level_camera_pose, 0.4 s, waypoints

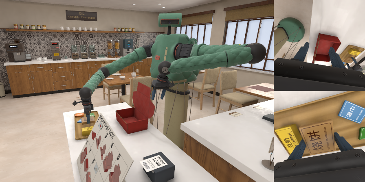R -366 582 1159, 0 100 1, -35 -1 94, 83. L 139 374 1064, -17 97 15, -90 -9 -42, 60. Base. Camera 1499, 0 29 96, 100 0 0
R409646540500600501465499594083 L535594516483597515410491458060 B500500500

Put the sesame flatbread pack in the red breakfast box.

R444633539500600500462500593078 L535593516
